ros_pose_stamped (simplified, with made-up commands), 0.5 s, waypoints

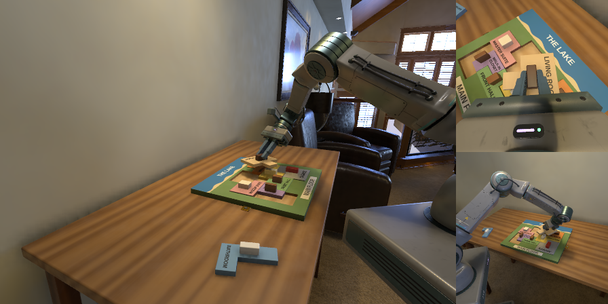R 557 295 88, -28 66 -70, 92 39 -1, 19. Camera -272 588 347, 94 -18 -27, -19 -98 1
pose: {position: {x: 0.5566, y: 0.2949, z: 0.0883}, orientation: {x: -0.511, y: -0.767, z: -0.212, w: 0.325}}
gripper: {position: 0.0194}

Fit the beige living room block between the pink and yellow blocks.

pose: {position: {x: 0.5333, y: 0.3299, z: 0.0863}, orientation: {x: -0.352, y: -0.851, z: -0.149, w: 0.360}}
gripper: {position: 0.0001}
